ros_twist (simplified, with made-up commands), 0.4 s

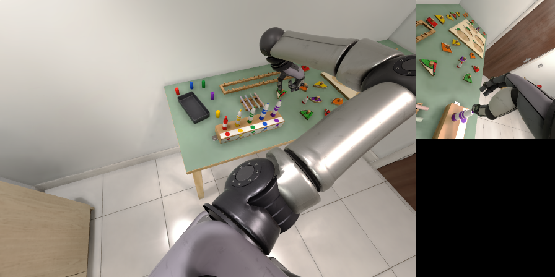R 189 -597 174, -5 -6 -100, -79 -61 8, 29, tips 12 18 105, 20 60 105, 5 60 105, -8 34 55. Base. Head -48 58. Camera 95 -54 580, 35 -39 -85, -75 -66 0

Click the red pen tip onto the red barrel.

twist: {linear: {x: -0.082, y: -0.216, z: -0.041}, angular: {x: 0.08, y: -0.03, z: 0.54}}
gripper: {position: 0.029}
thumb: {thumb_x: 0.000, thumb_y: 0.000, thumb_z: 0.000}
index: {index_x: 0.000, index_y: 0.000, index_z: 0.000}
middle: {middle_x: 0.000, middle_y: 0.000, middle_z: 0.000}
ring: {ring_x: 0.000, ring_y: 0.000, ring_z: 0.000}
cmd_vel: {linear: {x: 0.000, y: 0.000}, angular: {z: 0.000}}
head: {pan: 0.00, tilt: 0.00}
